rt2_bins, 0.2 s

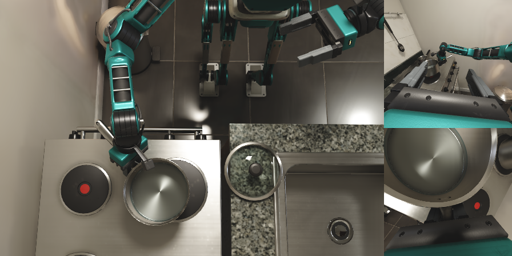R 604 -411 987, 47 -6 -88, 67 -62 40, 24. L 335 -10 1242, 31 -94 -15, -90 -24 -36, 94. Camera 671 -241 1975, -19 0 -98, -1 100 0

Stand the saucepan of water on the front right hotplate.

0 127 126 128 128 128 128 254 128 128 128 128 128 128 0
